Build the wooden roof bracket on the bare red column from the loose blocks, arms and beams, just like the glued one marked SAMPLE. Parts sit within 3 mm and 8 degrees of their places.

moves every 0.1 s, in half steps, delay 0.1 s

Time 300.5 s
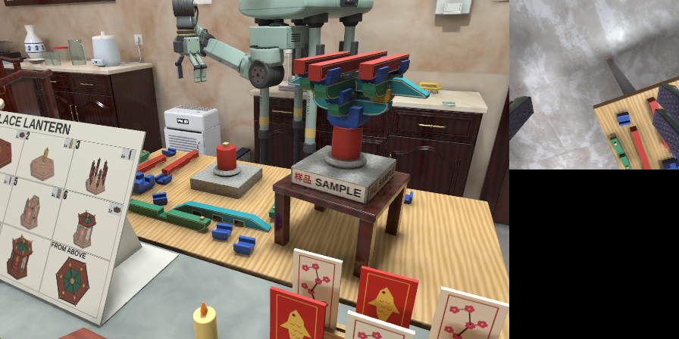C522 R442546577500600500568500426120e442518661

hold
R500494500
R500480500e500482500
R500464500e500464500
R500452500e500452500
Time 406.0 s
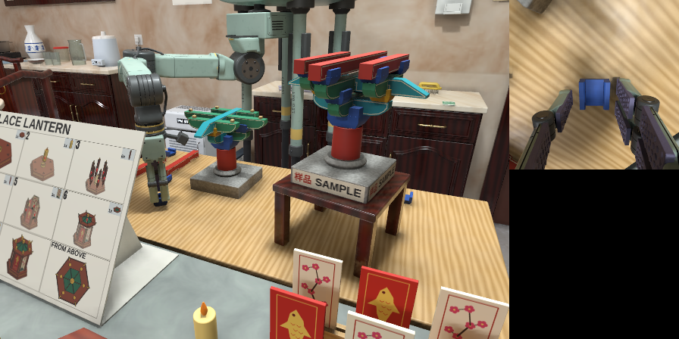C522 R440594446500600501530501405047e412528532

R500510500
R500506500
hold
hold
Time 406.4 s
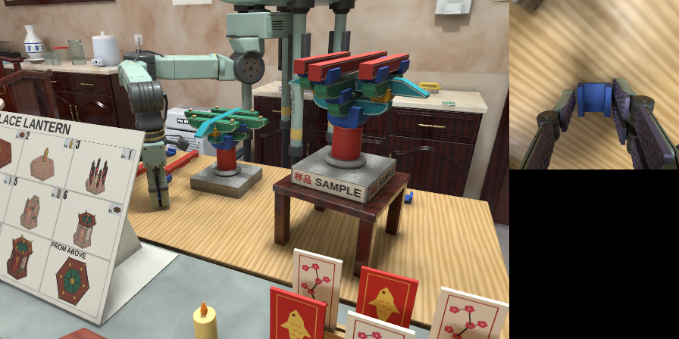C522 R439597446500600501530501405037e412529531

hold
R500496500
R500478500
R500456500
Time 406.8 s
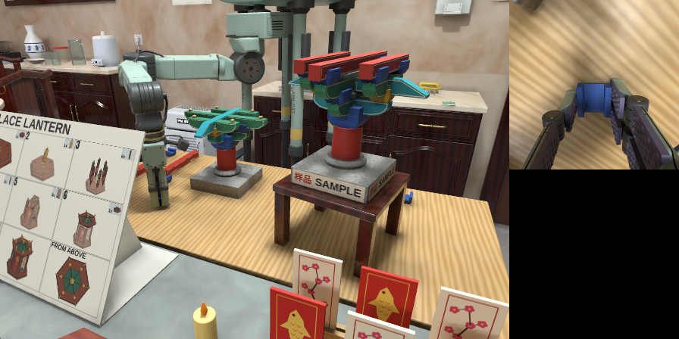C522 R439597446500600501530501405033e412529531

R502430500500510500500
R504410501500520500500
R506400501500524500500
R508406502500524500500
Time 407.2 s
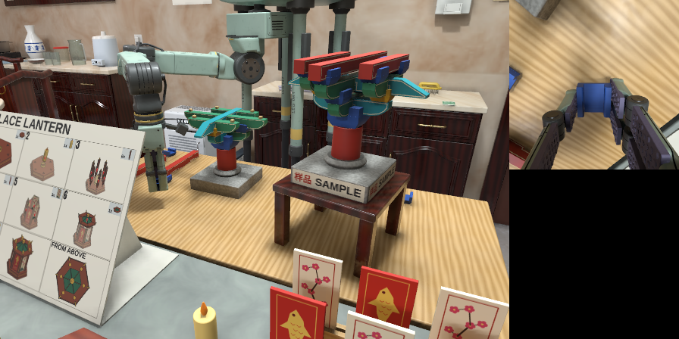C522 R440581446500600500522500402033e412520532

R508440502500516500500
hold
hold
R498502500
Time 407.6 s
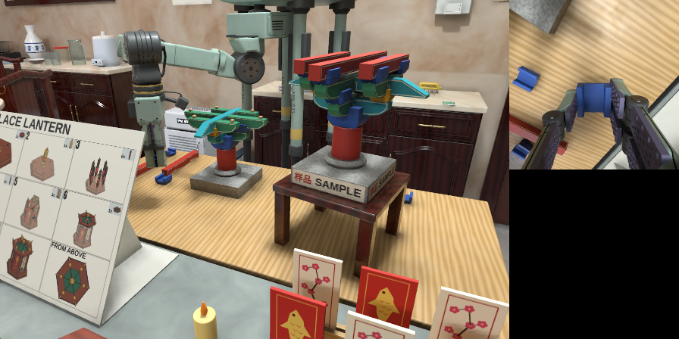C522 R441571447500600500513500401033e413516532

hold
hold
R504480501500506500500
R510458502500512500500
R519432504500518500500
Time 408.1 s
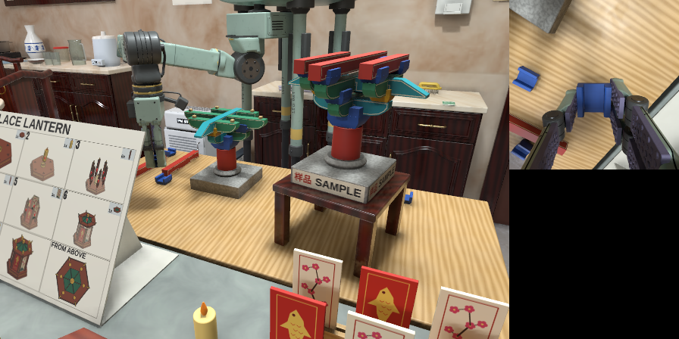C522 R441570447500600500512500401033e413515532

R531418507500524500500
R544410512500528500500
R560410516502528500500
R577422522502530500500
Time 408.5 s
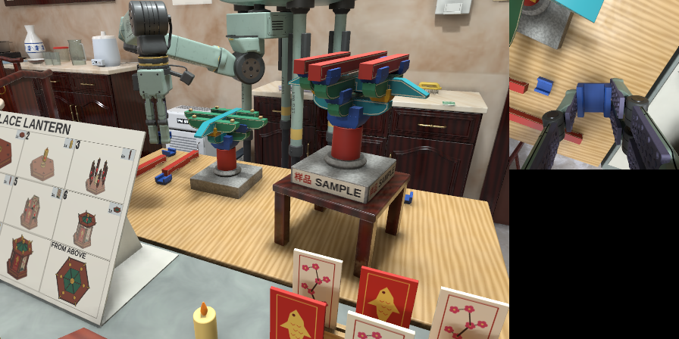C522 R447554448500600500496500400033e416506532

R589436522500530500500
R597452526500530498500
R600464527500530498500
R599482527500528498500e521494470
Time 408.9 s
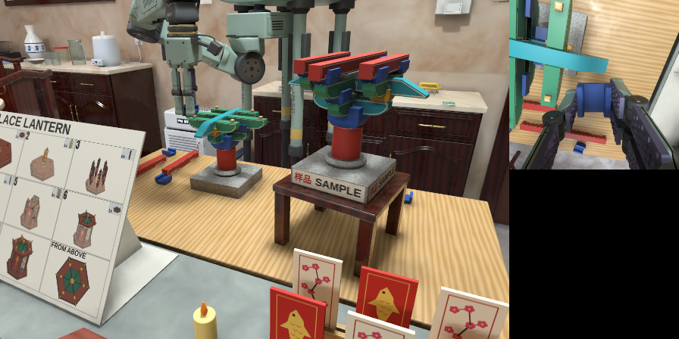C522 R465540453499600500475500403033e422496530

R589498524500526500500e515508469
R556520515502518498500
R527532508500510498500
R508526502500504498500
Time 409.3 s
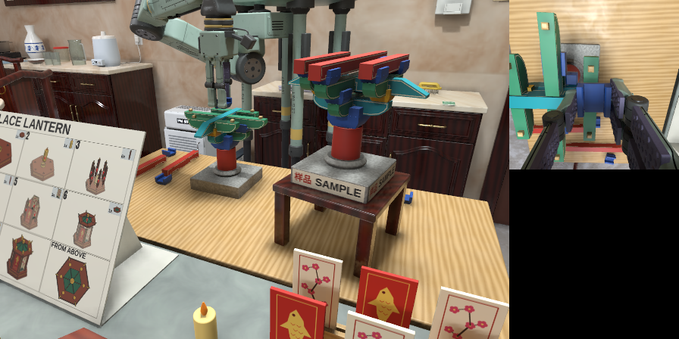C522 R482540458499600501457500410033e425496525

hold
hold
hold
R510502494
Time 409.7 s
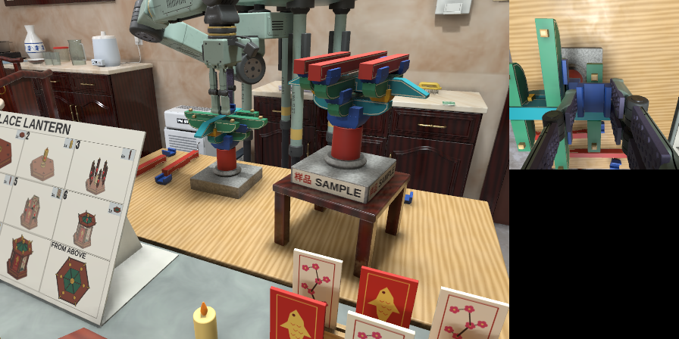C522 R483543458500600501456501410033e425496525

R521504488
R523508489
R513510495
R504514499
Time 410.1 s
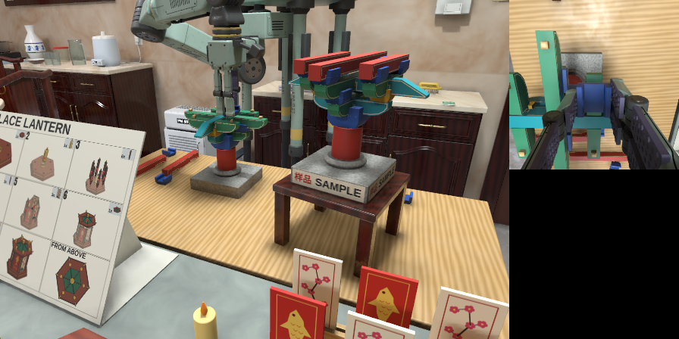C522 R486543456500600501457501410033e427496522

R500516500
R498514500
R498510500
R498506500
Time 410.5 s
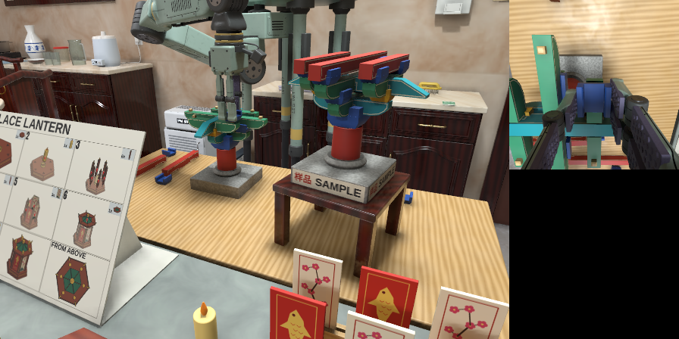C522 R486547456500600501457500410033e426498522

hold
hold
hold
R500500500500500498515
R500500500500500498511
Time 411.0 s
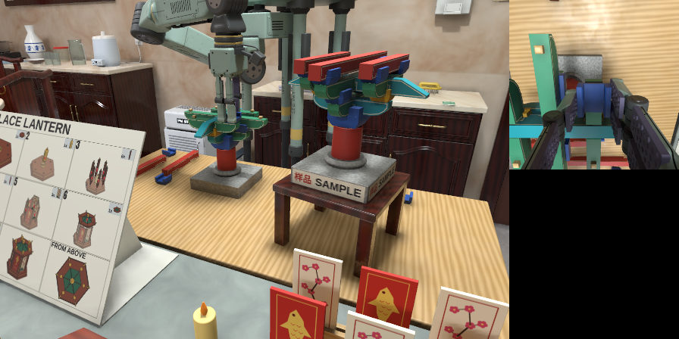C522 R486547456500600501457501410033e426498522

R500500500500500500500
hold
hold
hold
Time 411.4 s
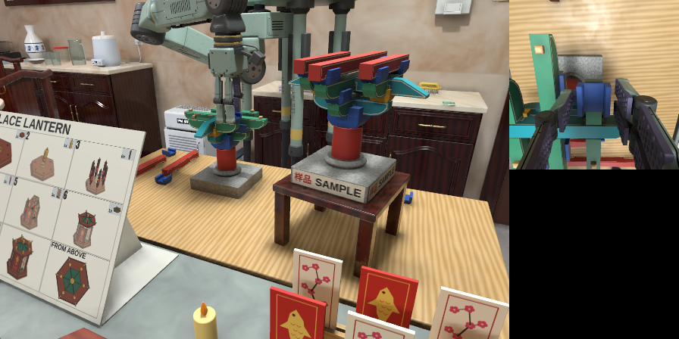C522 R486547456500600501457501410044e426498522

R500490500
R500470500
R491450504
R473438510500502500500
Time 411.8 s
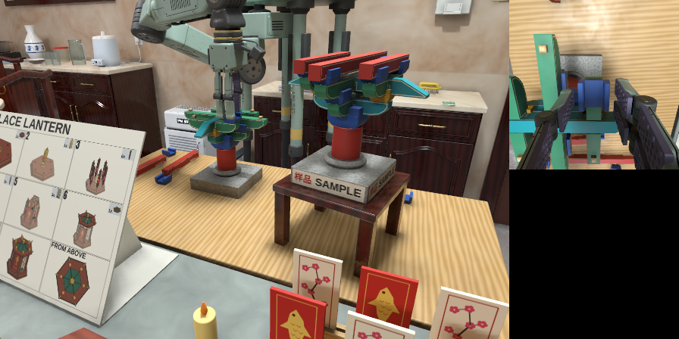C522 R486543456500600501457501410044e426497522

R446438520500504500503
R422450529500504500500
R406472536500504500500
R397492536500506500500
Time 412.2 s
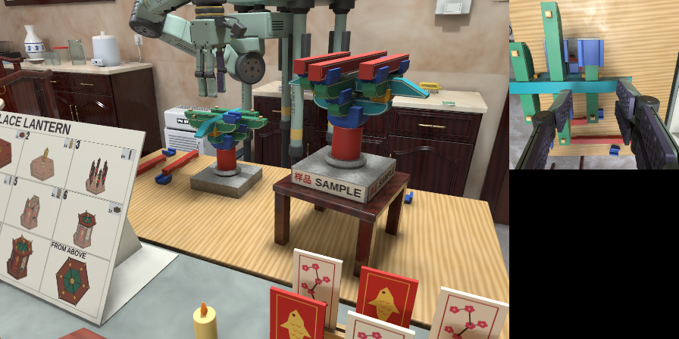C522 R474532461501600500454500411047e424493530

R398512532502506500500
R397528530502506500500
R402540527502504500500
R402548525500506502500
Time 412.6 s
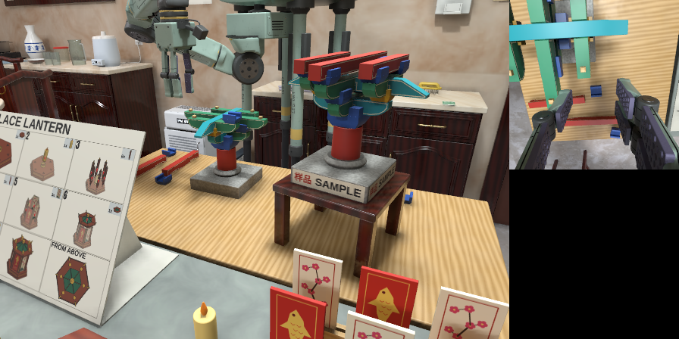C522 R451536468501600500451501413047e413499546

R404554523500506502500
R407560522500506502500
R411562521502504500500
R412564519502504500500
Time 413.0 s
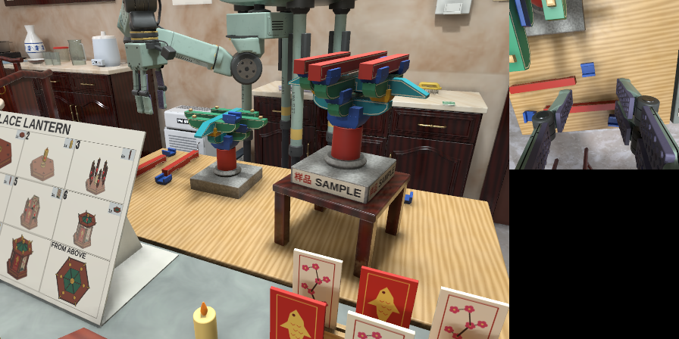C522 R431548472501600500447501415047e408508557

R414564517500506500500
R414566517500506502500
R412568519500506502500
R414568517500506502500
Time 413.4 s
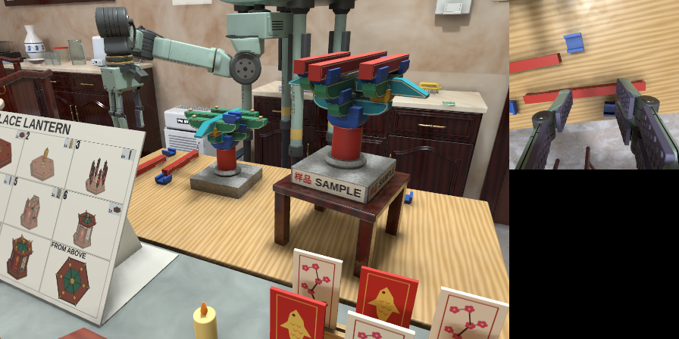C522 R416560476501600501445501417047e405514563

R416568518
R418572518500504502500
R427574516500506502500
R440574513
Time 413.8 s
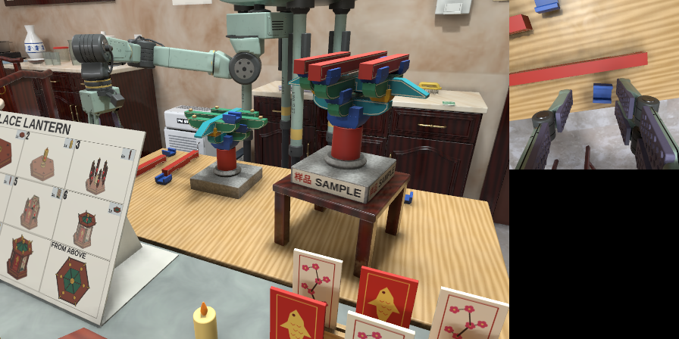C522 R398575479501600501442501419047e403522568

R459566507500504502500
R479556503
R494538501
hold
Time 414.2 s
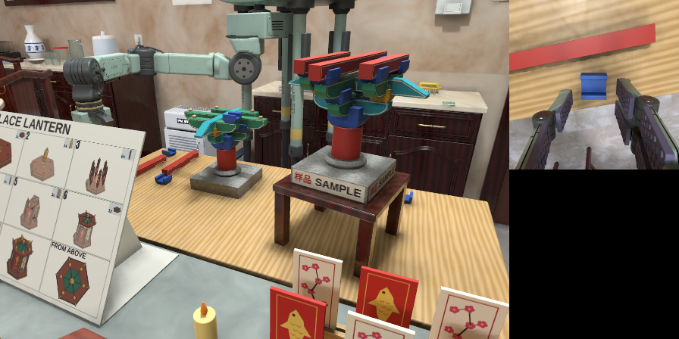C522 R391587481500600501440501420047e403529570

R500504500
R500500500500500500500
R500500500
R500506500
R500518502
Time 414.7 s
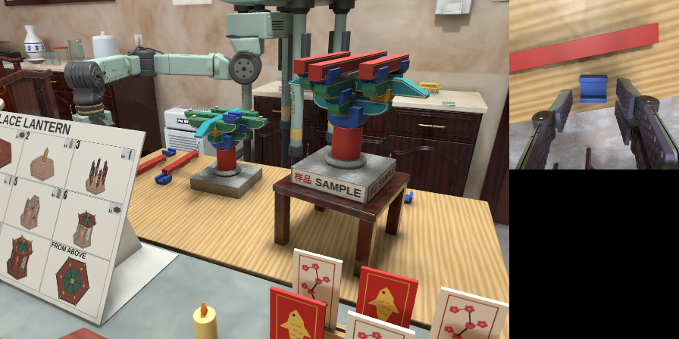C522 R391589481500600501440501420047e403530570

R500530502
R500536500
R502532500
R502524500
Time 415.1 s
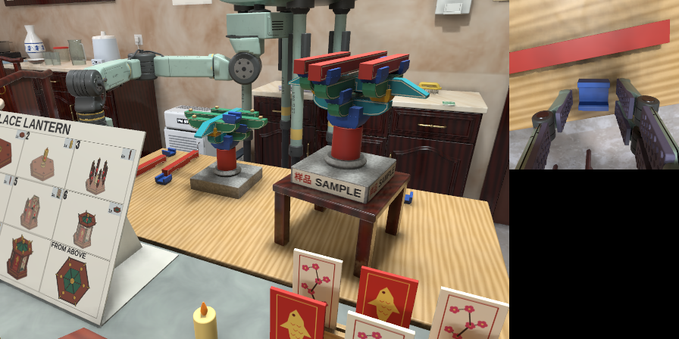C522 R391596481500600501440501420047e402533570

R500514500500500500477
hold
R500502500
hold
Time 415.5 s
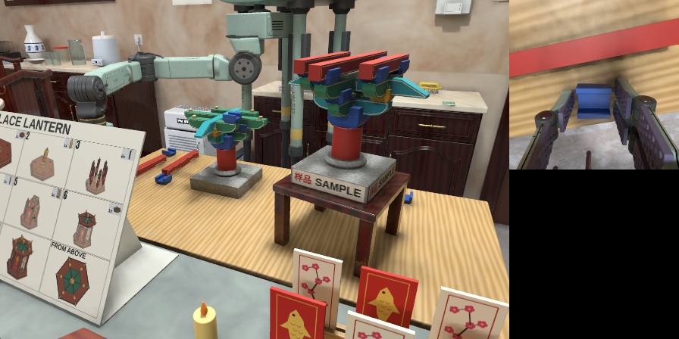C522 R391597481500600501440501420036e402534570

hold
hold
R500490500
R500468500
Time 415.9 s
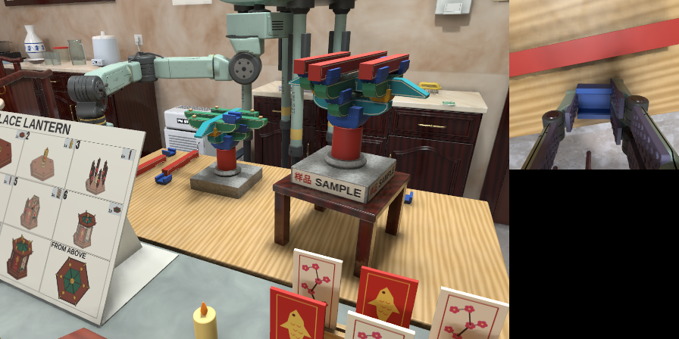C522 R391597481500600501440501420033e402534570

R502442500500508500500
R506422501500520500500
R512418501500530500500
R518418502500534500500
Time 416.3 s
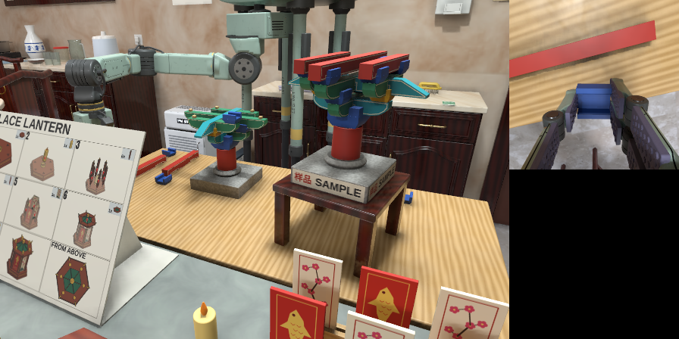C522 R392585481500600500433500426033e403529570

R518438502500526500500
R510470502500514500500
R502494500500504498500
hold
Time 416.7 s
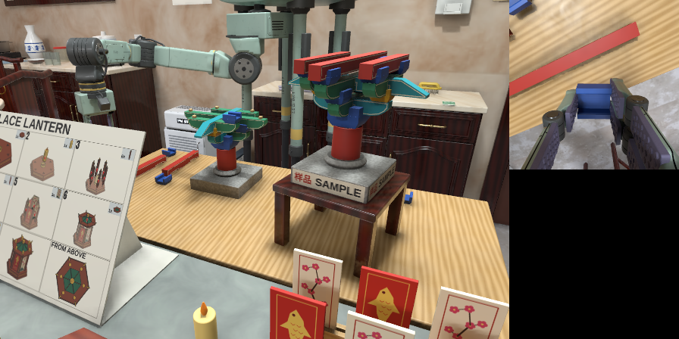C522 R395575481500600500422500437033e403522571

hold
R510484500500508500500
R520466503500516500500e502486500
R534448504500526500500e503476503
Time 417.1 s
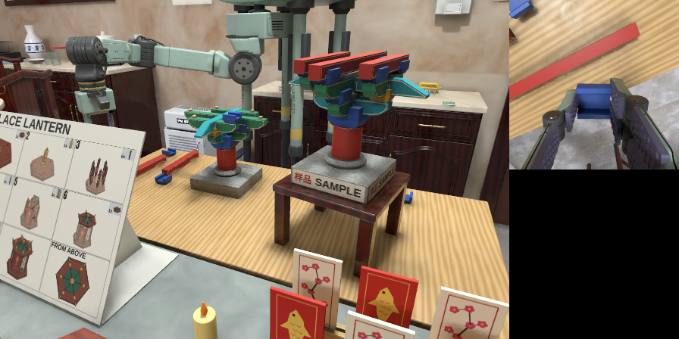C522 R396573481500600500420501440033e403522571

R546440506500532500500e505468503
R558438507500536500500
R564442508500536500500
R570446508500536498500
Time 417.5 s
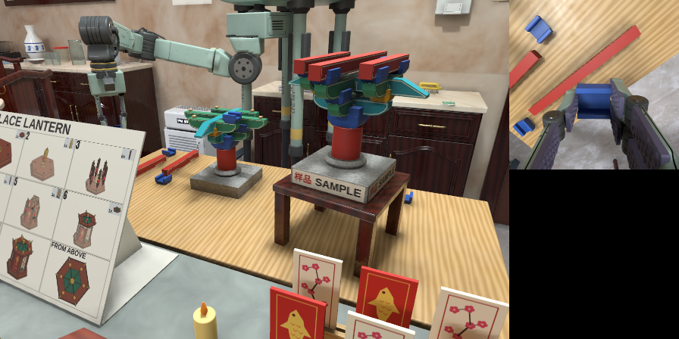C522 R406561483500600500408500460033e404515572

R572452510502536498500
R575456511502536498500
R576460509500536498500
R578462510500536498500
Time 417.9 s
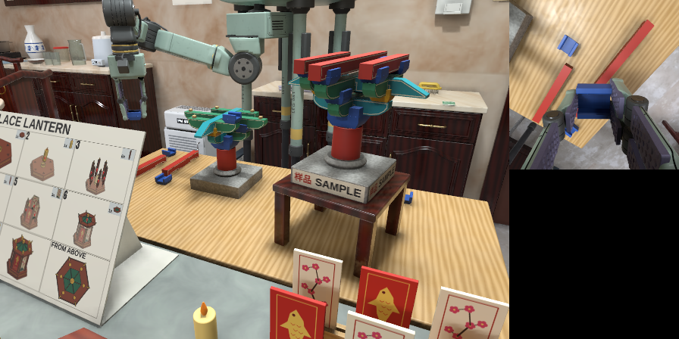C522 R423550485500600500401500487033e407505572

R580464510500536500500
R582464510500538500500
R582466509500538498500
R582468510500536498500e508484483
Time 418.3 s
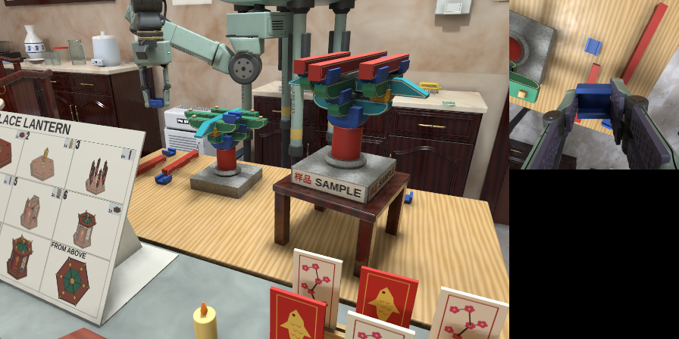C522 R437544487499600500401499511033e410498572

R582472510500536498500e505492479
R582482510500536498500e505490477
R576496509500534498500e502496472
R552516506500524500500e495510478
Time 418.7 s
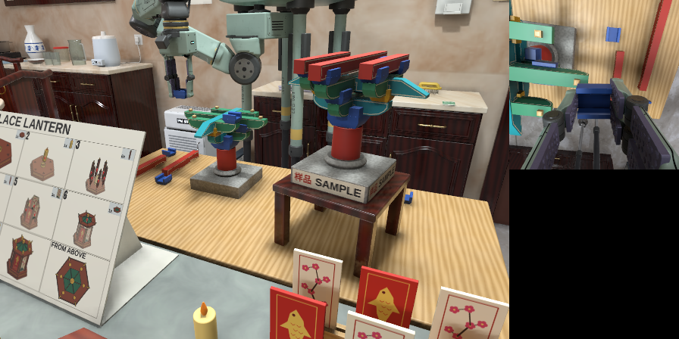C522 R453539489500600500406500535033e412494568

R524530501500514500500e492516490
R504524501500506498500
R500510500
hold
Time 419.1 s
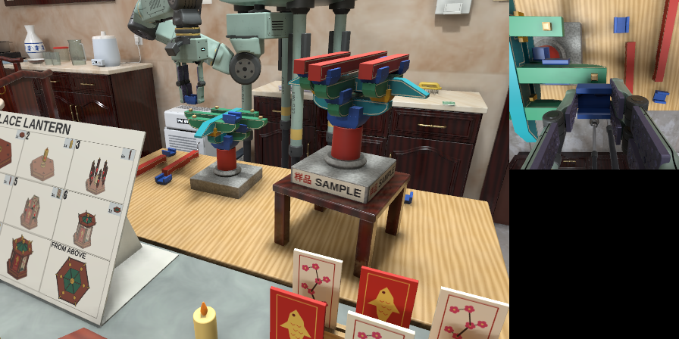C522 R458543490500600500410500544033e411496565

hold
R492502488
R488504479
R488508479
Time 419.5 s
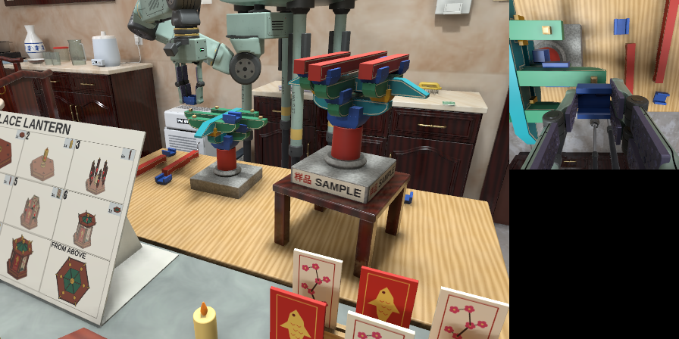C522 R458544488501600500410500544033e411496565

R492510488
R497514495
R500516500
R502514500
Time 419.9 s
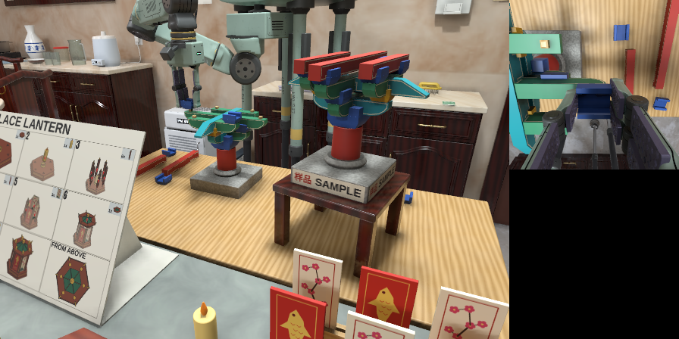C522 R456546486501600500410500544033e411497563

R500510500
R500506500
hold
hold
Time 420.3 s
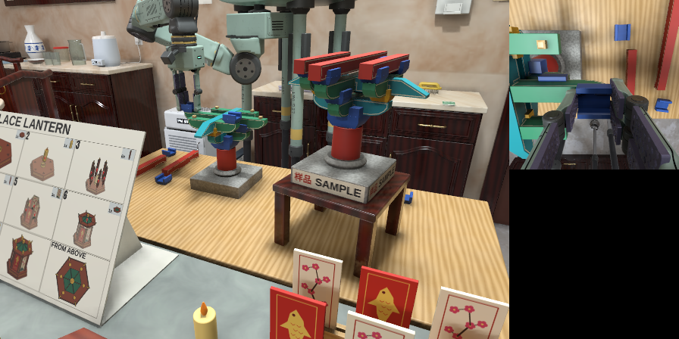C522 R456548486501600500410500544033e410498563

hold
R500500500500498500514
R500500500500498500511
hold
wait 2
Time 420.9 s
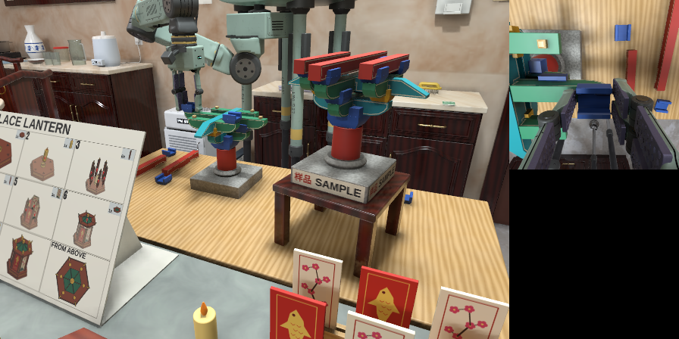C522 R456548486501600500410500543043e410498563

hold
R500490500
R500472500
R491456496
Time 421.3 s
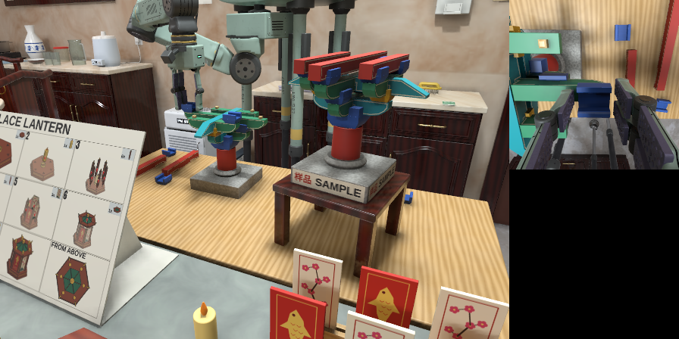C522 R456547486501600500410500543044e411498563

R472448487
R450468478500500500503
R427506469500498500500
R423548468
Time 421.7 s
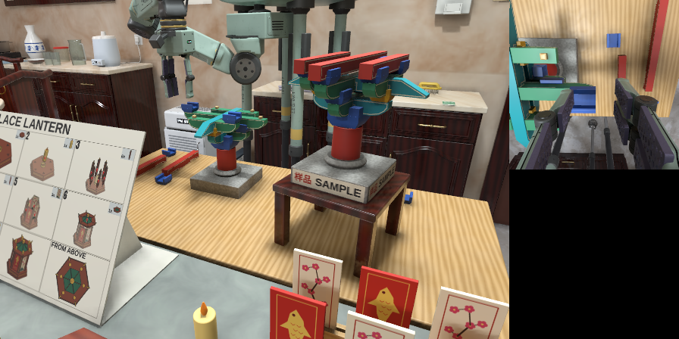C522 R449539483501600500410501543047e412495563

R436578473500498500500
R453596481
R470604489500498502500
R479608493e482558500
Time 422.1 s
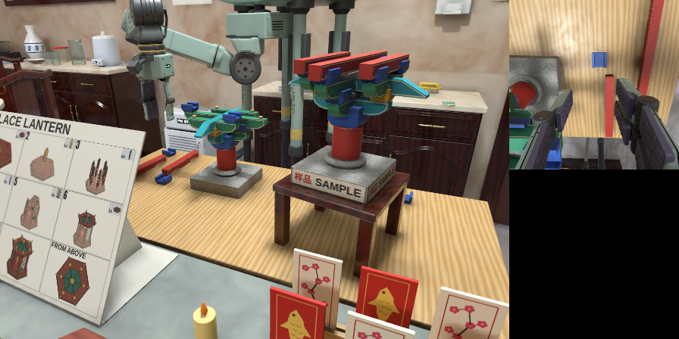C522 R437555478501600501409501542047e408504562

R487608495498498502500e484558500
R493608496
R496596499498498500500
R500582500500498500500
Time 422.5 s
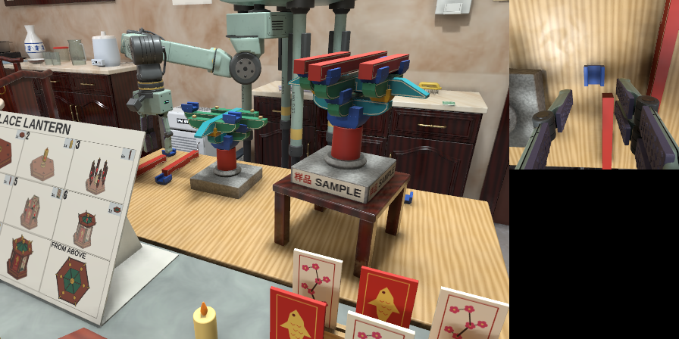C522 R435579477501600500408501540047e404517562

R500562500
R500536500
R500516500
R500504500
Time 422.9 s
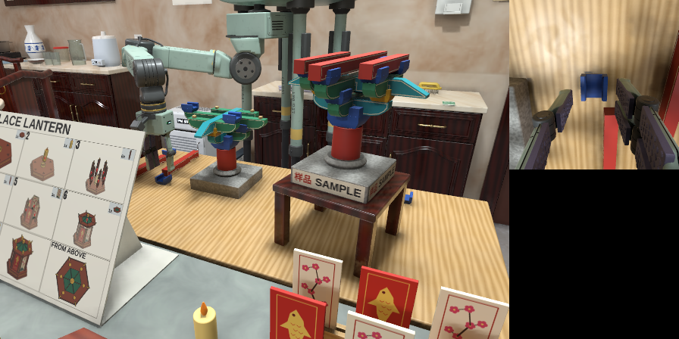C522 R435588477501600500408500540047e404521562

hold
hold
R500512500
R500524500
R502534500
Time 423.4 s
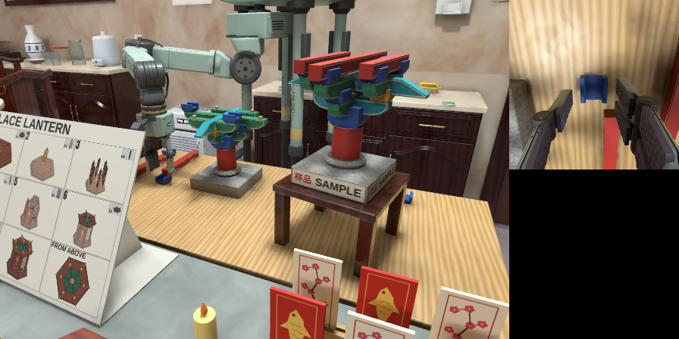C522 R435590477501600500408500540047e404522562

R502534500
R500530500
R500520500500500500477
R500510500
